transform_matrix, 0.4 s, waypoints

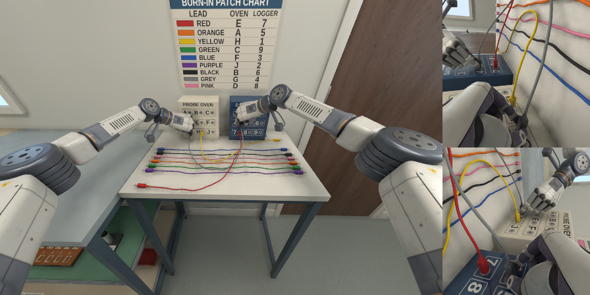R 775 -93 105, 70 10 -71, -15 99 0, 0, tips 18 40 123, 16 60 126, 6 45 63, -10 43 56, -22 42 51. L 777 151 55, 70 -13 -70, 18 98 0, 0, tips 17 -39 123, 17 -59 126, 7 -46 62, -10 -43 55, -22 -42 50. Base. Head 0 34. Camera 138 0 400, 83 0 -56, 0 -100 0
right matrix: -0.699 -0.147 0.700 0.775 -0.106 0.989 0.102 -0.093 -0.708 -0.003 -0.707 0.105; gripper: 0.000; thumb: 0.018 0.040 0.123; index: 0.016 0.060 0.126; middle: 0.006 0.045 0.063; ring: -0.010 0.043 0.056; little: -0.022 0.042 0.051
left matrix: -0.693 0.181 0.698 0.777 0.129 0.983 -0.127 0.151 -0.710 0.002 -0.705 0.055; gripper: 0.000; thumb: 0.017 -0.039 0.123; index: 0.017 -0.059 0.126; middle: 0.007 -0.046 0.062; ring: -0.010 -0.043 0.055; little: -0.022 -0.042 0.050
base: 0.000 0.000 0.000
head: 0.001 0.599

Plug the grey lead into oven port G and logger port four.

right matrix: -0.699 -0.146 0.701 0.776 -0.106 0.989 0.100 -0.094 -0.708 -0.004 -0.707 0.105; gripper: 0.001; thumb: 0.018 0.036 0.123; index: 0.015 0.063 0.126; ring: -0.011 0.043 0.056; little: -0.022 0.042 0.050
left matrix: -0.693 0.181 0.698 0.778 0.129 0.983 -0.127 0.151 -0.709 0.002 -0.705 0.055; gripper: 0.003; thumb: 0.018 -0.035 0.123; index: 0.016 -0.062 0.125; middle: 0.007 -0.046 0.061; ring: -0.010 -0.044 0.055
head: -0.001 0.600
